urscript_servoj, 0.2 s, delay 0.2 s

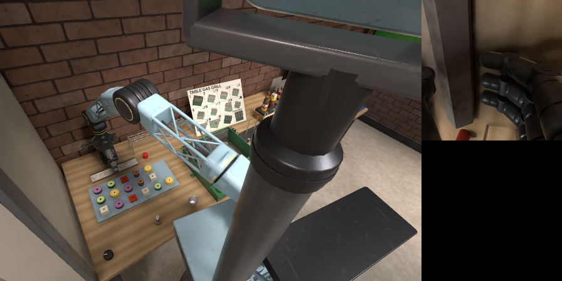R joints -30 71 -4 59 7 59 13, 786 398 22, -15 -3 -99, 97 18 -15, 65, tips 0 -94 173, 30 -6 165, 0 -6 166, -30 -5 166. Torso joints 593. Base. Camera -126 310 947, 63 -37 -68, -43 -90 9
servoj([-0.5184, 1.2361, -0.0655, 1.0270, 0.1231, 1.0279, 0.2330])
rq_move(146)
set_thumb([0.000, -0.094, 0.173])
set_index([0.030, -0.006, 0.165])
set_middle([0.000, -0.006, 0.166])
set_ring([-0.030, -0.005, 0.166])
set_torso([0.593])
set_base([0.000, 0.000, 0.0000])

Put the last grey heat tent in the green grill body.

servoj([-0.5341, 1.2143, -0.0836, 1.0855, 0.1457, 0.9934, 0.2222])
rq_move(148)
set_thumb([0.000, -0.093, 0.174])
set_index([0.030, -0.006, 0.166])
set_ring([-0.030, -0.006, 0.165])
set_base([0.000, 0.000, 0.0004])
